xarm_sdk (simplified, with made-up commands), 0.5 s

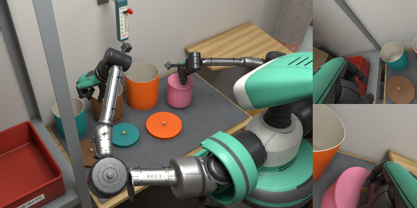R 574 -141 137, 5 -3 -100, 88 -48 6, 2, tips 18 34 106, 18 58 108, 7 45 63, -10 42 56, -22 42 51. L 482 337 353, 0 0 -100, -85 -53 0, 11, tips 15 -28 124, 15 -65 126, 7 -44 75, -10 -40 66, -22 -39 59. Base. Camera -294 696 1111, 57 -46 -68, -61 -79 3
right.set_servo_cartesian([573.6, -141.4, 137.4, 176.8, 0.0, 61.5])
right.set_gripper_position(22)
right.move_thumb(17.5, 33.9, 106.2)
right.move_index(18.3, 57.6, 108.3)
right.move_middle(6.6, 45.1, 62.7)
right.move_ring(-10.5, 42.1, 56.4)
right.move_little(-22.1, 41.9, 51.2)
left.set_servo_cartesian([481.7, 337.3, 352.9, 180.0, -0.3, -58.3])
left.set_gripper_position(102)
left.move_thumb(15.0, -28.1, 124.3)
left.move_index(15.1, -65.2, 125.7)
left.move_middle(6.5, -44.0, 74.6)
left.move_ring(-9.9, -40.0, 65.9)
left.move_little(-21.6, -39.0, 59.5)
base.move(0.0, 0.0, 0.0)

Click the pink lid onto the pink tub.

right.set_servo_cartesian([564.4, -130.5, 138.0, 177.1, 0.1, 61.5])
right.set_gripper_position(0)
right.move_thumb(18.6, 43.4, 101.2)
right.move_index(20.4, 47.4, 102.3)
right.move_middle(6.6, 44.4, 63.3)
right.move_ring(-10.6, 42.2, 56.1)
right.move_little(-21.4, 41.2, 50.7)
left.set_servo_cartesian([481.3, 337.2, 353.0, 180.0, -0.3, -58.3])
left.move_thumb(14.8, -27.9, 124.2)
left.move_index(14.9, -65.2, 125.7)
left.move_middle(6.5, -44.0, 74.7)
left.move_ring(-10.0, -40.1, 65.2)
left.move_little(-21.2, -39.1, 59.3)
